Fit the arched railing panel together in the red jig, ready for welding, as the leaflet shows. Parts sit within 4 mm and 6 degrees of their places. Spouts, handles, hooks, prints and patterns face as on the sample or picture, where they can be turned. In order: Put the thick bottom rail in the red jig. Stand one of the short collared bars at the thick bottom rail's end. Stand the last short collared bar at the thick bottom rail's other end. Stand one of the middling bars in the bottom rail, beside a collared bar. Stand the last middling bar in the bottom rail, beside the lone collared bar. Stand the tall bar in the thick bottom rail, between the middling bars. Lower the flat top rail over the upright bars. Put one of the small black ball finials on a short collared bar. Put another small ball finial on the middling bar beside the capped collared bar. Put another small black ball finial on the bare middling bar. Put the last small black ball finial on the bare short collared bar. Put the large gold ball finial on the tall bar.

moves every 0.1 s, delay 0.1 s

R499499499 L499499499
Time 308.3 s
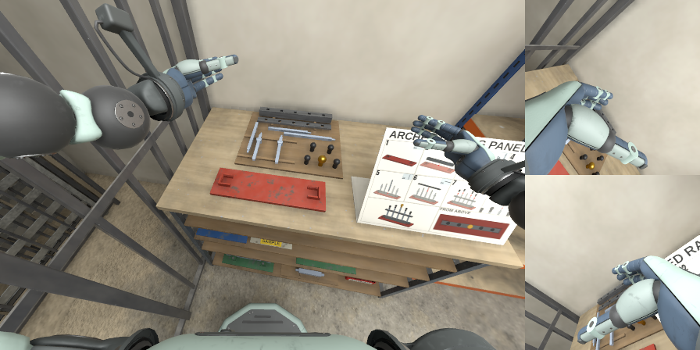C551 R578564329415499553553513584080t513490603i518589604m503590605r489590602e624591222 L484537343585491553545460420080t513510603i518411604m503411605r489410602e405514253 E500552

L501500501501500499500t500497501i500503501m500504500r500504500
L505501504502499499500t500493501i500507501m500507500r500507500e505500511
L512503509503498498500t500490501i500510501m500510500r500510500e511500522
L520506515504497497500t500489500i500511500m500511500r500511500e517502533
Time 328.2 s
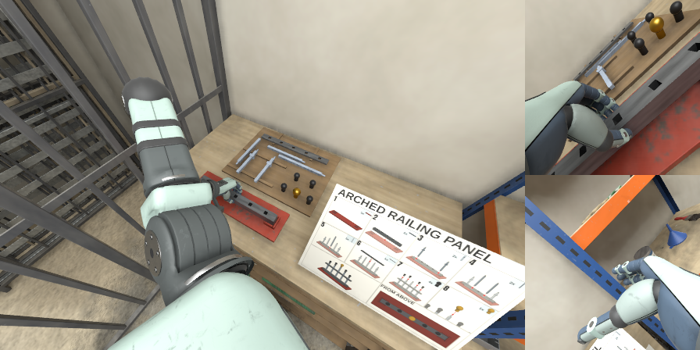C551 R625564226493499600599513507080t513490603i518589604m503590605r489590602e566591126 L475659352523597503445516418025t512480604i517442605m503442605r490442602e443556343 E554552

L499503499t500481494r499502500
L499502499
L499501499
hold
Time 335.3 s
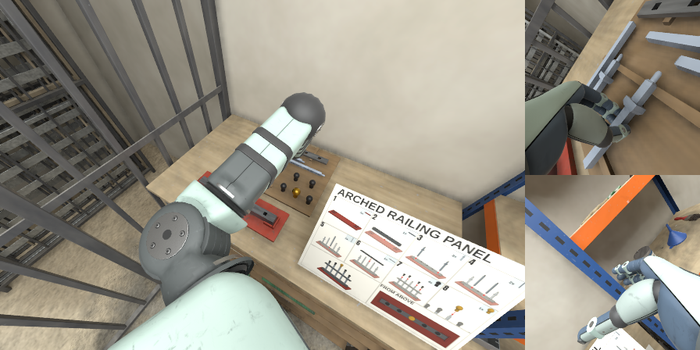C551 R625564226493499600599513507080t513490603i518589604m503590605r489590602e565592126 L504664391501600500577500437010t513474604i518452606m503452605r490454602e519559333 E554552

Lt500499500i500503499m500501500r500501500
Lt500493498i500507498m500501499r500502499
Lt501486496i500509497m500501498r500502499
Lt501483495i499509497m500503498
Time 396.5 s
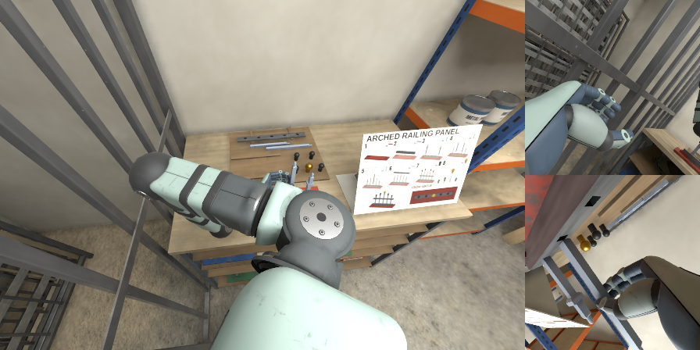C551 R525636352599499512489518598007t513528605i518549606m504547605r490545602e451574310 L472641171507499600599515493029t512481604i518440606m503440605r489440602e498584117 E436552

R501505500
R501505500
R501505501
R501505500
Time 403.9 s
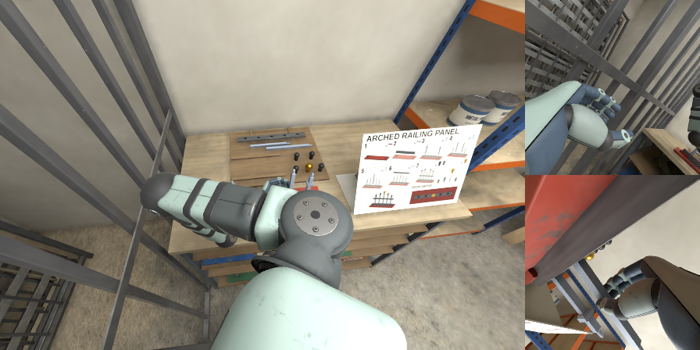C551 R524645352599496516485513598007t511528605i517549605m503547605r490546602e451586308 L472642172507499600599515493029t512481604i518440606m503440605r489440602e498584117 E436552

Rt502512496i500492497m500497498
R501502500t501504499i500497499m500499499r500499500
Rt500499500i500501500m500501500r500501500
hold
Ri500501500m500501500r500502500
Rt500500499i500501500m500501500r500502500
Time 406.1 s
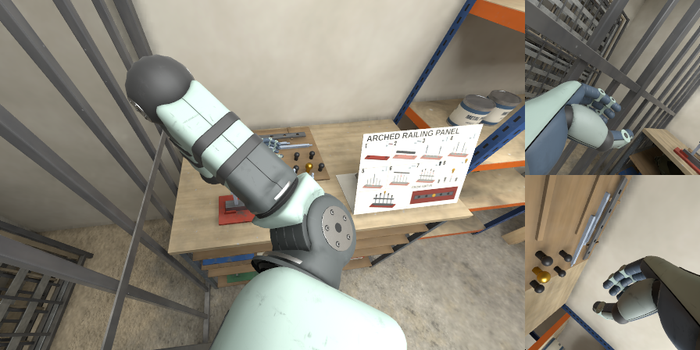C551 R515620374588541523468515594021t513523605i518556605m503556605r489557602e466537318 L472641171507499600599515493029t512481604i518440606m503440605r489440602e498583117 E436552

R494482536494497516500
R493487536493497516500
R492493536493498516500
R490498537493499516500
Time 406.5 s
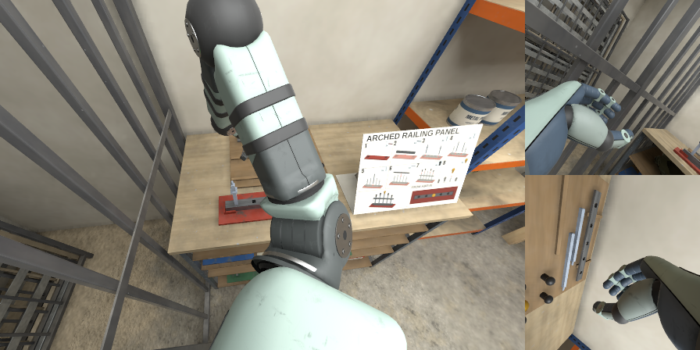C551 R512615389574564522460515591021t513523605i518556605m503556605r489557602e489519324 L472641171507499600599515493029t512481604i518440606m503440605r489440602e498583117 E436552

R489504537493499516500
R488510536493500517500
R488517535493502517500
R489522534494503516500
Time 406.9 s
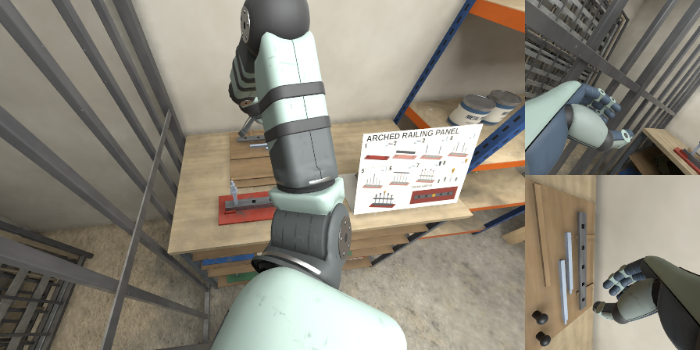C551 R506619405555582513457515589021t513523605i518556605m503556605r489557602e505521332 L472641171507499600599515493029t512481604i518440606m503440605r489440602e498583117 E436552

R490527532495504516500
R492530530495505516500
R495532526497507516500
R497533522498508516500
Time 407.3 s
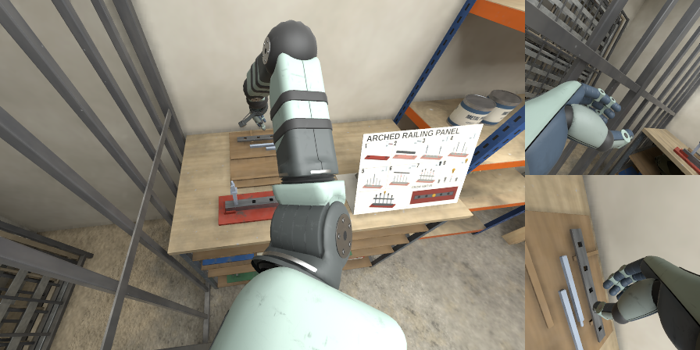C551 R501632419534594502460512591021t513523605i518556605m503556605r489557602e512534344 L472641171507499600599515493029t512481604i518440606m503440605r489440602e498583117 E436552

R501532518500508516500
R505530514501509515500
R506525510502508513500
R506519507502507511500
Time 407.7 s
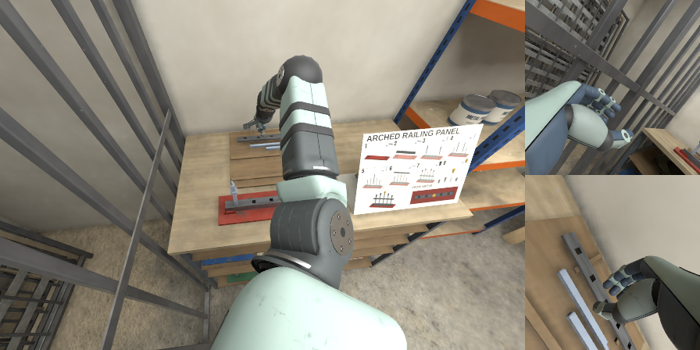C551 R501646426512599499471505596021t513523605i518556605m503556605r489557602e519550352 L472641171507499600599515493029t512481604i518440606m503440605r489440602e498583116 E436552

R505513503502505508500
R504508501502504505500
R502503500501502503500
hold
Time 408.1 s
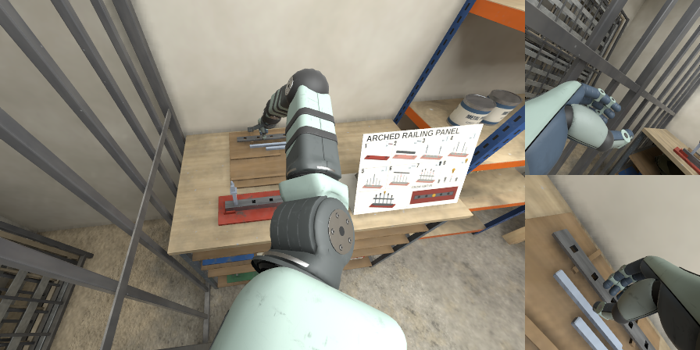C551 R503652428501600501478499598021t513523605i518556605m503556605r489557602e524557353 L472641171507499600599515493029t512481604i518440606m503440605r489440602e498583117 E436552

hold
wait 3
R498498498
hold
hold
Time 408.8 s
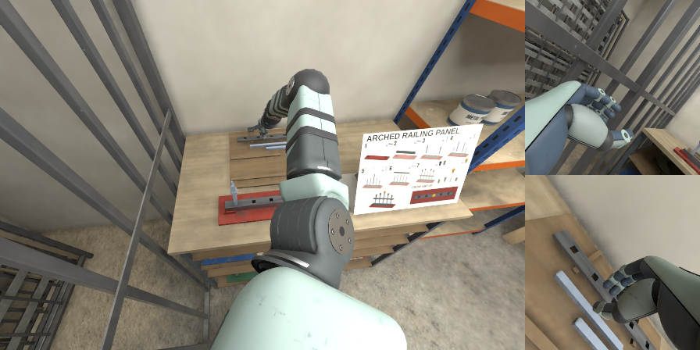C551 R502652428501600501478499598021t513523605i518556605m503556605r489557602e525557353 L472641171507499600599515493029t512481604i518440606m503440605r489440602e498583117 E436552

hold
R500504499
R500509499
R500515499
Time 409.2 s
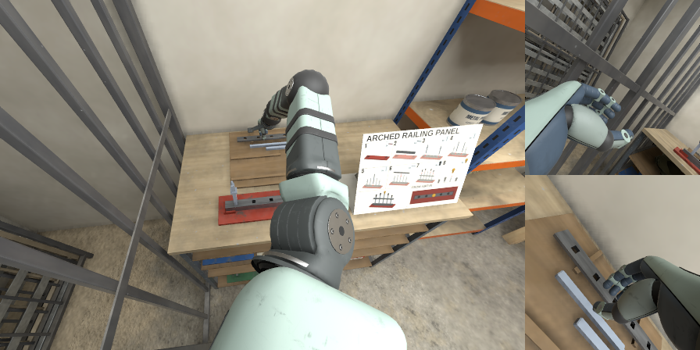C551 R503653428501600501478499598021t513523605i518556605m503556605r489557602e525557354 L472641171507499600599515493029t512481604i518440606m503440605r489440602e498583117 E436552

R499520499
R499520499
R500516499
R500511498
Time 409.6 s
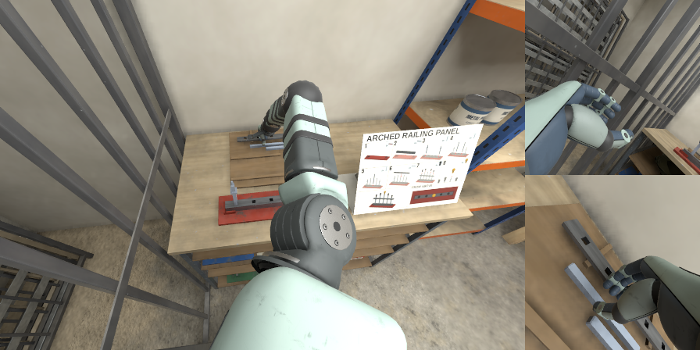C551 R502661428501600501478499598021t513523605i518556605m503556605r489557602e523563355 L472641171507499600599515493029t512481604i518440606m503440605r489440602e498583117 E436552

R500507498
R501505497
R502504497
R503503496
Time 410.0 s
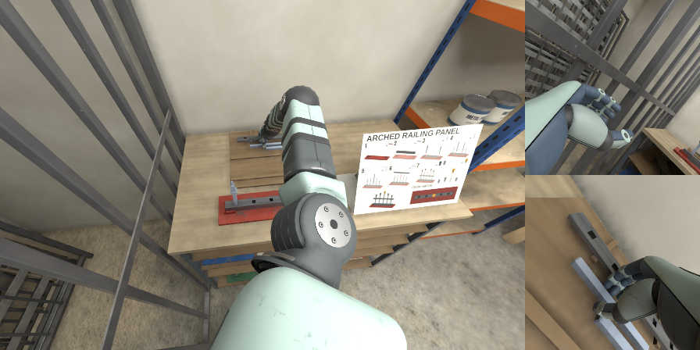C551 R503665427501600501478499598021t513523605i518556606m503556605r489557602e522566355 L472641171507499600599515493029t512481604i518440606m503440605r489440602e498583117 E436552

R504503496e506502500
R506502498
R509500499
R512500500
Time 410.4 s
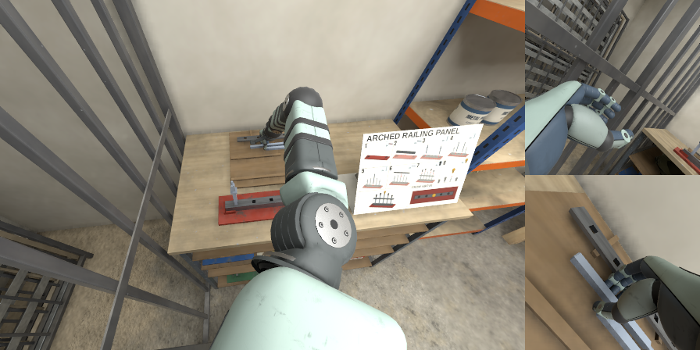C551 R505666427501600501478499598020t514523605i518557606m503556605r489557602e524567355 L472641171507499600599515493029t512481604i518440606m503440605r489440602e498583117 E436552

R512500500t498499500
R510500500
R507500500
Rt497498500
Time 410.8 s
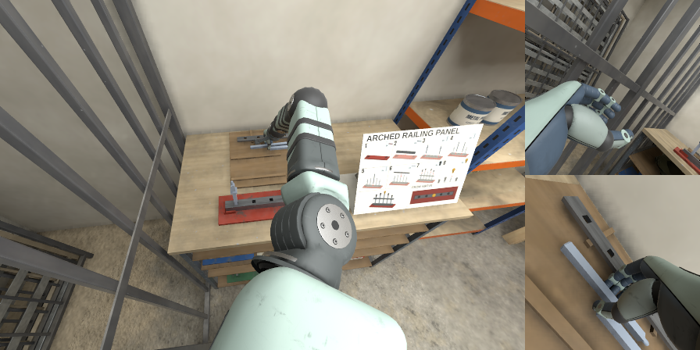C551 R509666427501600501478499598020t514523605i518557606m503556605r489557602e527567355 L472641171507499600599515493029t512481604i518440606m503440605r489440602e498583117 E436552

R501500500
Rt498501500i500497500m500498500r500498500
Rt499505500i500494500m500495500r500495500
Ri500494500m500495500r500495500
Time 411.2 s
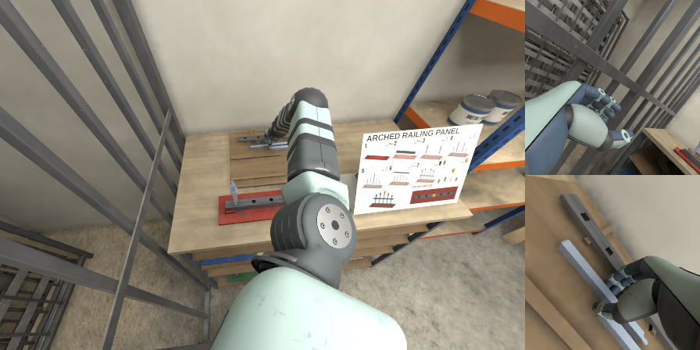C551 R510666427501600501478499598020t513523605i518555606m503555605r489556602e527567355 L472641171507499600599515493029t512481604i518440606m503440605r489440602e498583117 E436552

Rt499506500i500499500m500495500r500495500
Rt500506500m500495500r500495500
Rt500506500m500495500r500495500
Rt500506500m500499500r500495500
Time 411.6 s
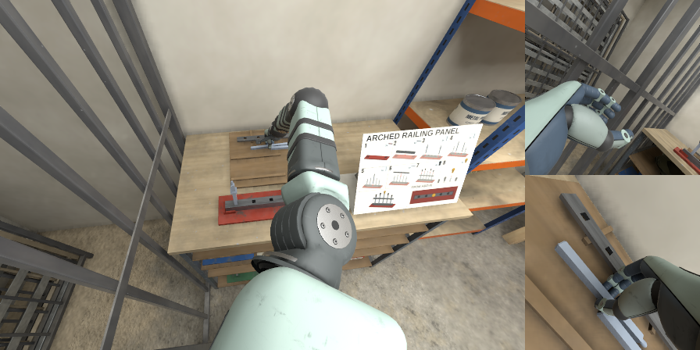C551 R510666427501600501478499598011t513528605i518553606m503550606r489549602e527567355 L472641171507499600599515493029t512481604i518440606m503440605r489440602e498583117 E436552

Rt500505498i500496499m500498499r500496500
Rt500511496i499493498m500497498r500498499
Rt501516494i499491497m500495497r501497499
Rt501516494r501497499
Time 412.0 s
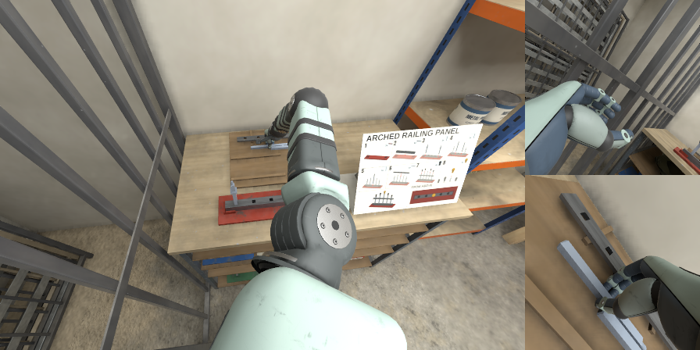C551 R510666427501600501478499598008t513529605i518550605m503549605r489547603e527567355 L472641171507499600599515493029t512481604i518440606m503440605r489440602e498583117 E436552

Ri500493498m501495498
Rr500497499
hold
hold
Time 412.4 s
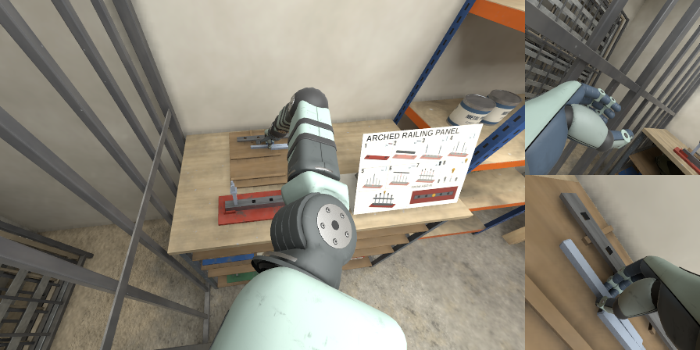C551 R510666427501600501478499598007t514530605i518550605m504549605r490547603e527567355 L472641171507499600599515493029t512481604i518440606m503440605r489440602e498583117 E436552

hold
R499497500
R499494500
R500489500
R500484499
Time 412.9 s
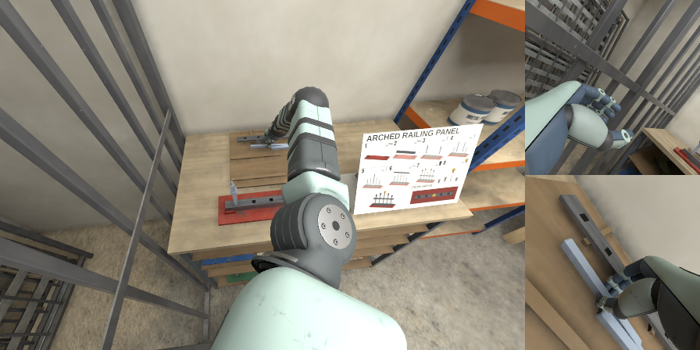C551 R510665427501600501478499598007t514530605i518551605m504549605r489546603e528567354 L472641171507499600599515493029t512481604i518440606m503440605r489440602e498583116 E436552

R499477499
R499471498
R500466499t499514495i500492497
R500464499
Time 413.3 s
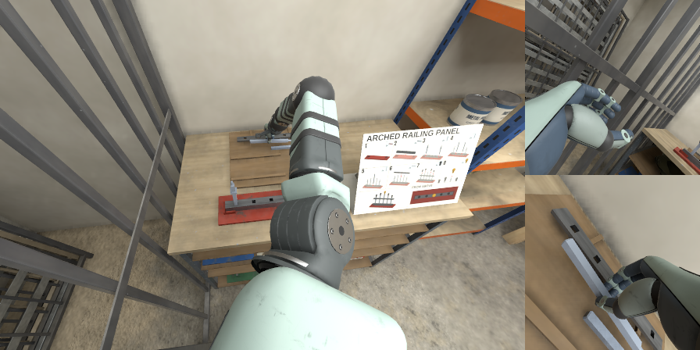C551 R509657427501600501478499598007t514530605i518551605m504549605r489546602e529559353 L472641171507499600599515493029t512481604i518440606m503440605r489440602e498583116 E436552

R500465499
R500469499
R500476499
R500484499
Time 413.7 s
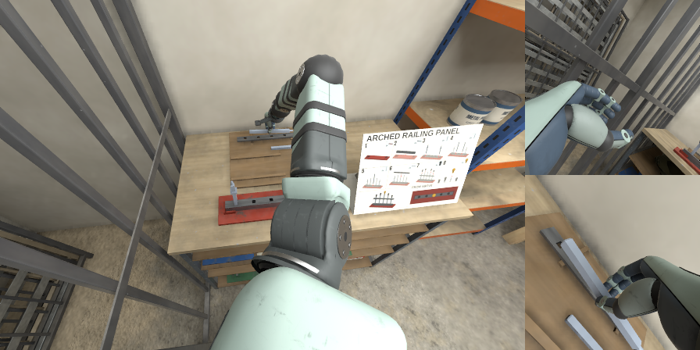C551 R509642427500600501478499598007t514530605i518550605m504548605r489546602e529548350 L472641171507499600599515493029t512481604i518440606m503440605r489440602e498583117 E436552

R500492499
hold
hold
hold
